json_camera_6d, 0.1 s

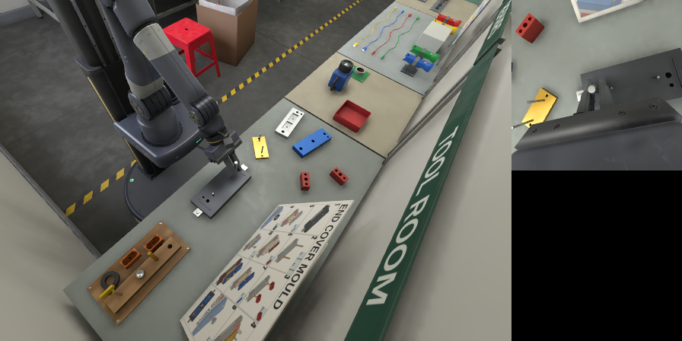R -64 -2 783, 37 74 56, -60 65 -47, 11. Base. Camera 721, 9 -52 -85
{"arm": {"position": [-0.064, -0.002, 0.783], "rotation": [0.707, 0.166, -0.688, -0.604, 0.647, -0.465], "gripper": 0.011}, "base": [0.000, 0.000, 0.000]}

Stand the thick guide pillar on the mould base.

{"arm": {"position": [-0.064, -0.002, 0.783], "rotation": [0.707, 0.166, -0.687, -0.604, 0.647, -0.466], "gripper": 0.000}, "base": [0.000, 0.000, 0.000]}
